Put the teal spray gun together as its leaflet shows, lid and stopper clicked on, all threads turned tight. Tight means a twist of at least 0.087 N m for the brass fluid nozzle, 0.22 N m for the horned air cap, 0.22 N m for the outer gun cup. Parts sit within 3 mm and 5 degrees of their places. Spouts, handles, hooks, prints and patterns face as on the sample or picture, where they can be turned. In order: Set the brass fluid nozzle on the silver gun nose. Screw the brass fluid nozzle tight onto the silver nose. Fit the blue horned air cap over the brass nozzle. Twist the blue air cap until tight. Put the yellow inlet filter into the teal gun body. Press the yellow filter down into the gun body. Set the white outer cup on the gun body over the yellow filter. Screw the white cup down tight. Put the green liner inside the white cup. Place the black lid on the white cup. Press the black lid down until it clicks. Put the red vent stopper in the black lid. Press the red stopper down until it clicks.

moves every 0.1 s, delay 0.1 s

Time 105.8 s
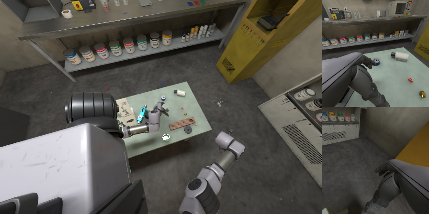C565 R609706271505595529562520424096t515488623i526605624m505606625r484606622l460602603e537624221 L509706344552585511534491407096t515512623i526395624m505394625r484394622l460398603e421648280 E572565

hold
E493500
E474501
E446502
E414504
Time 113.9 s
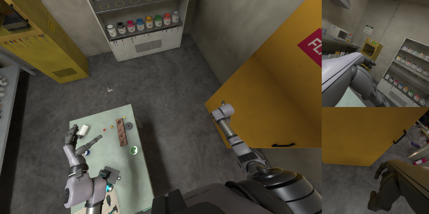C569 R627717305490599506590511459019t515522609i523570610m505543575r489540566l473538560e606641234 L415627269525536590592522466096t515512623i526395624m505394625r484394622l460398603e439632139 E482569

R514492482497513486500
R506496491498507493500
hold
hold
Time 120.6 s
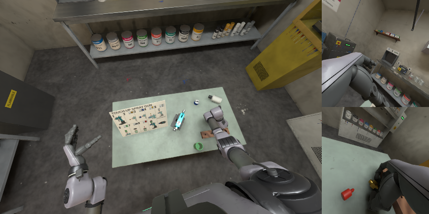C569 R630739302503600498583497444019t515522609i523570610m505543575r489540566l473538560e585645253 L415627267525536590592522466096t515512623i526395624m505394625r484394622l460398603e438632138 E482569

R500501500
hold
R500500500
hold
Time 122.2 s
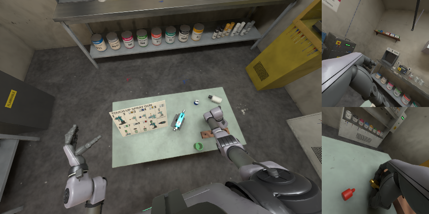C569 R630740301503600499583497444011t515527609i522562610m505543575r489540566l473538560e585644254 L415627267525536590592522466096t515512623i526395624m505394625r484394622l460398603e438632138 E482569

Rt500499499i500499499m500500499
Rt501502498i500498498m500500498r500500499l500500499
Rt501504498i500497497m500500497r500500497l500500497
Rt501505498i500495498m500500497
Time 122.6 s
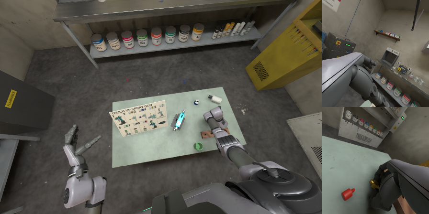C569 R630740301503600499583497444009t516528608i522561609m505544572r489540564l473538558e585644254 L415627267525536590592522466096t515512623i526395624m505394625r484394622l460398603e438632138 E482569

Rt500505499m500500497r500500497l500500498
Rm500500497r500500497l500500498
R500499500t501505499i500495499m500500497l500500498
R500495500t501506498m500500497r500500497l500500498
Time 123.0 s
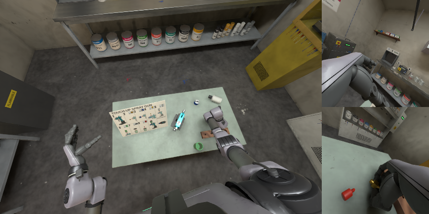C569 R630740301503600499583497444009t515528608i522560609m505544569r489540561l473538555e585644254 L415627267525536590592522466096t515512623i526395624m505394625r484394622l460398603e438632138 E482569

R500489500i499494498m500500497l500501498
R501482500t501507498m500500497r500501497l500501498
R500477500502499501500i499493497m500500497l500501498
R496470501505495504500m500500497r500501498l500501498
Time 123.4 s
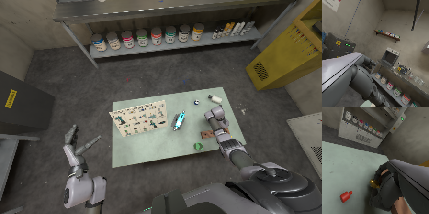C569 R630732302503600500583498444008t515529608i522560610m505544565r488541557l473539553e591645246 L415626267525536590592522466096t515512623i526395624m505394625r484394622l460398603e438632138 E482569

R492463501508490507500m500501498r500501499
R486456504512485510500r500501499l500501499
R480454506515482512500t502507498m500501499r500502499
R474452508517480514500
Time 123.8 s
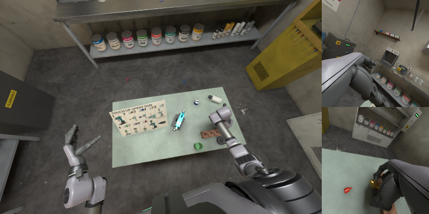C569 R624714304488598516591517463008t515529608i522560609m505545563r488542556l472540551e608639226 L415626267525536590591522466096t515512623i526395624m505394625r484394622l460398603e438632138 E482569

R470453509518479515500
R470455511517479515500
R470458511516480515500
R476467509513485512500
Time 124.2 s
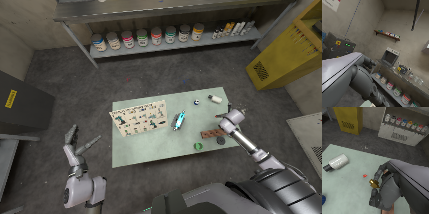C569 R610694309462587532591541499008t515529608i522560610m505545562r488543556l472540551e631618219 L415627267525536590591522466096t515512623i526395624m505394625r484394622l460398603e438632138 E482569

R482476506509490508500
R490487504504494505500
hold
hold
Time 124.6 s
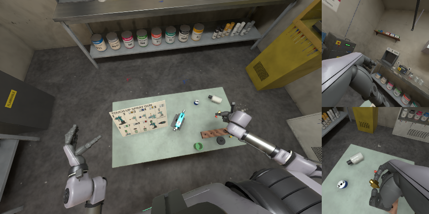C569 R604687310452581534587547512008t515529608i522560610m505545562r488543556l472540551e640604223 L415627267525536590592522466096t515512623i526395624m505394625r484394622l460398603e438632138 E482569

hold
hold
hold
B498502502
B492507509
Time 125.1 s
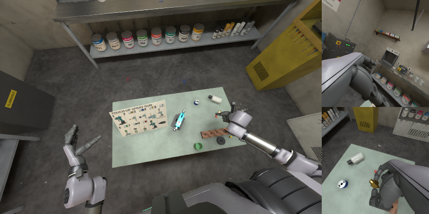C569 R604687310451581534587547512008t515529608i522560610m505545562r488543556l472540551e640604223 L415627267525536590592522466096t515512623i526395624m505394625r484394622l460398603e438632137 E482569

B482514519
B471521530
B462528539
B455533546
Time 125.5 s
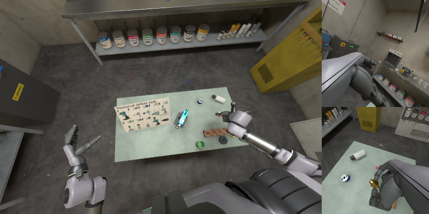C569 R595691307450581531587547516008t515529608i522560610m505545562r488543556l472540551e634608221 L408631254521536591593522471096t515512623i526395624m505394625r484394622l460398603e437636126 E482569

B452536550
B450537553
B450537553
B452534550
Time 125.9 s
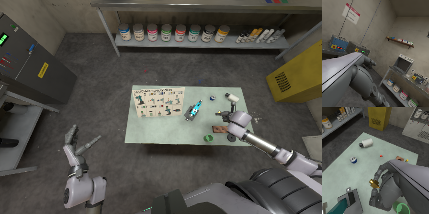C568 R597688307450581531587547516008t515529608i522560610m505545562r488543556l472540551e635605221 L409627256521536591593522470096t515512623i526395624m505394625r484394622l460398603e439632122 E482569

B459530543
B467525535
B475519527
B484512517
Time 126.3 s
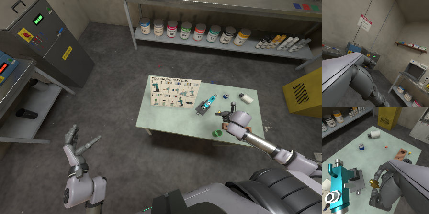C569 R600687308450581532587547515008t515529608i522560610m505545562r488543556l472540551e638604223 L413626259522536591593522469096t515512623i526395624m505394625r484394622l460398603e440631128 E482569

hold
hold
hold
hold
